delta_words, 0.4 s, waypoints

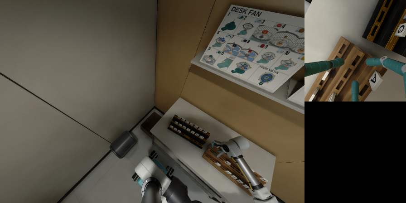R 545 975 139, -1 100 1, 63 0 78, 49, tips 0 -31 200, 27 16 199, -27 15 200. Base. Camera 1128, 0 83 56, 100 1 0

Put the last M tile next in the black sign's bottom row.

R right 104 down 6 near 81 cw 2 open 1t500500500i500500500m500500500 B500500500
